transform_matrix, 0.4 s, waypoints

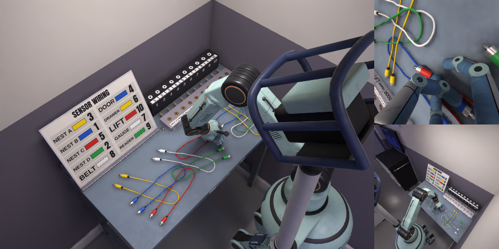R 399 -53 17, -13 -64 -76, 14 75 -65, 28, tips 0 28 101, 19 8 145, -15 7 143. Base. Camera -89 673 1240, 41 -43 -80, -72 -70 0
matrix: -0.983 0.135 -0.126 0.399 0.184 0.749 -0.636 -0.053 0.008 -0.648 -0.761 0.017; gripper: 0.028; thumb: 0.000 0.028 0.101; index: 0.019 0.008 0.145; middle: -0.015 0.007 0.143
base: 0.000 0.000 0.000

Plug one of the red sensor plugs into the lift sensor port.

matrix: -0.983 0.136 -0.126 0.398 0.185 0.750 -0.635 -0.052 0.009 -0.647 -0.762 0.013; gripper: 0.060; thumb: 0.000 0.028 0.102; index: 0.032 0.033 0.148; middle: -0.033 0.025 0.149
base: 0.001 0.000 0.001
